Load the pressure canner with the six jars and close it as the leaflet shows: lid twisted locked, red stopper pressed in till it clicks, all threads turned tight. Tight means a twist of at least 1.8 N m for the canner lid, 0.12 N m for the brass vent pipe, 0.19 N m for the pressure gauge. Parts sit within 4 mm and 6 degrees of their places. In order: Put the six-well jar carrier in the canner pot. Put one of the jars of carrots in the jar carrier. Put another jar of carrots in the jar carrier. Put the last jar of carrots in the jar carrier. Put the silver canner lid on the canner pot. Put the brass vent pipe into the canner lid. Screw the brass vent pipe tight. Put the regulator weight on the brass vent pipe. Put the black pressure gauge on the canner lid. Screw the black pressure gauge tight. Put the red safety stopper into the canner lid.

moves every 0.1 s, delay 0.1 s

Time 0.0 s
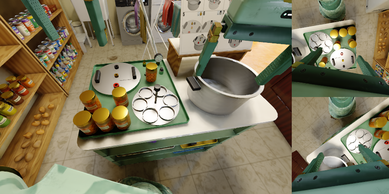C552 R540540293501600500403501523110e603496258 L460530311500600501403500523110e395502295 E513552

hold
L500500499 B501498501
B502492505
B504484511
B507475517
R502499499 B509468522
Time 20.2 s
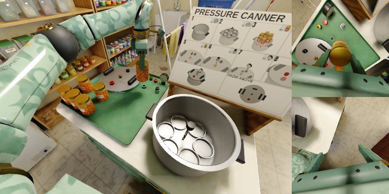C546 R606572257500600500600500508110e629535189 L493568369500600501500501400062e436526324 E521546

L492481454
L502488451
L514492452
L528494458499500501500
L538496465e530503504
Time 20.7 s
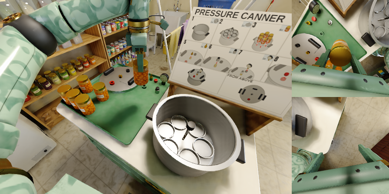C546 R606572257500600500600500508110e629535189 L495560346500600501500501400062e430523323 E521546

L543497470e536503503
L544499471
L544498472
L544497472
L544497472
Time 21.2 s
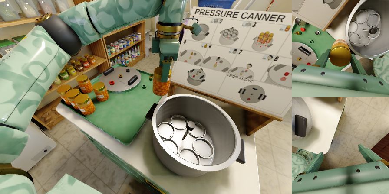C546 R606572257500600500600500508110e629535189 L518560330500600500500500400062e450523323 E521546

L544498472
L544498472
L544498472e545499484
L543497473e544500481
L540498475
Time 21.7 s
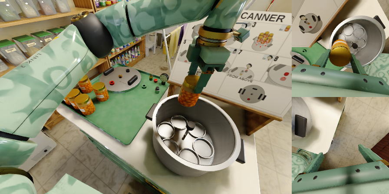C546 R606572257500600500600500508110e629535189 L542560316499600500500500400062e474523315 E521546

L533498479
L524498485
L513498492
hold
hold
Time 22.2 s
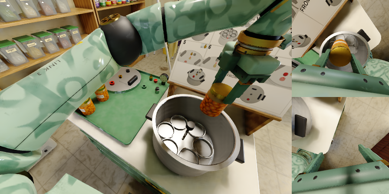C546 R606572257500600500600500508110e629535190 L555560308500600500500500400062e484522309 E521546

hold
hold
hold
L500513501
L500529501
L500540502
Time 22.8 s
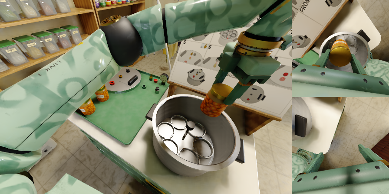C546 R606572257500600501600500508110e629535190 L555564308500600500500500400062e484527310 E521546

L499544501
L499547499e496537506
L499544500
L499537500500499500500
L499528499
